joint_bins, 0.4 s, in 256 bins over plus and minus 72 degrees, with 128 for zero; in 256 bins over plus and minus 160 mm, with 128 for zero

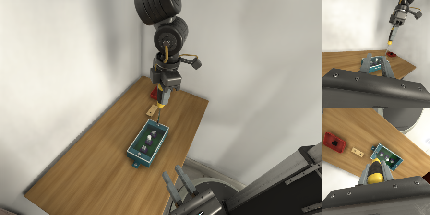R joints 58 51 -95 119 -72 -32 142, 347 -313 939, 1 0 -100, -20 98 0, 29. L joints 5 14 -55 73 -17 28 5, 355 -73 896, 34 -94 0, -94 -34 0, 28. Torso joints 944. Camera 450 83 1326, -17 -66 -73, -98 15 10

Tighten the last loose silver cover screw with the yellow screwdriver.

130 128 125 127 129 129 37 0 128 128 128 128 128 128 128 64 128
